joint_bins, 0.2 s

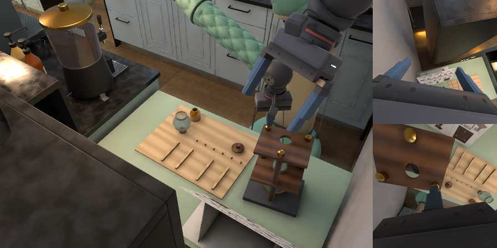R joints 93 10 -105 88 -88 75 -140, 765 166 345, 0 0 -100, 61 -79 0, 0. L joints 124 -12 134 51 71 62 123, 1131 298 773, 56 -20 -81, -40 -91 -6, 110. Torso joints 900. Camera 1534 449 1164, -53 -46 -72, -60 80 -7

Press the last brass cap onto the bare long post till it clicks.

128 128 128 128 128 128 128 0 128 128 128 128 128 128 128 255 128
